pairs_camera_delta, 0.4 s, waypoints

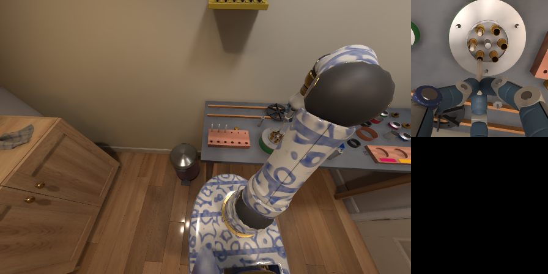R 389 -84 645, 0 56 83, -93 -30 20, 2, tips 0 -8 146, 7 4 146, -9 5 146. Base. Camera 672, 0 -56 -83

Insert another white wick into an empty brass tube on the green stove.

position x=-1 y=+3 z=+7 rotation rx=-0.5 ry=+0.0 rz=+0.0 grip=+2 thumb thumb_x=+0 thumb_y=+14 thumb_z=-8 index index_x=-19 index_y=-10 index_z=-13 middle middle_x=+18 middle_y=-10 middle_z=-13 | base forward=+0 left=+0 turn_left=+0.0
